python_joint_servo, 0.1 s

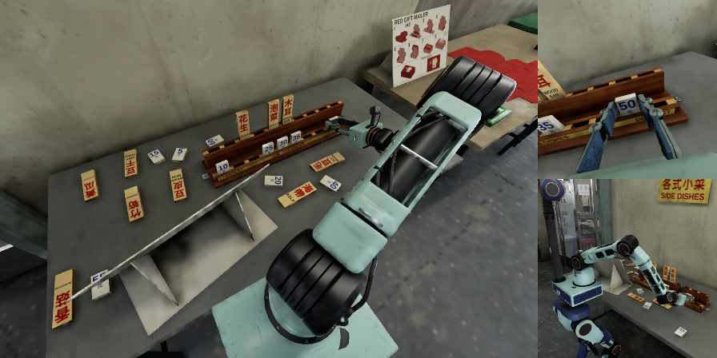R joints 75 61 11 90 92 54 -149, 500 -485 865, 93 1 -36, 1 -100 0, 47. Torso joints 331. Base. Camera -15 99 1459, 53 -29 -80, -48 -88 0
arm.servo_j([1.306, 1.063, 0.194, 1.578, 1.610, 0.935, -2.608])
arm.gripper.move(0.047)
torso.move(0.331)
base.move(0.000, 0.000, 0.000)

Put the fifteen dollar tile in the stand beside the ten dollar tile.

arm.servo_j([1.324, 1.049, 0.187, 1.600, 1.601, 0.950, -2.613])
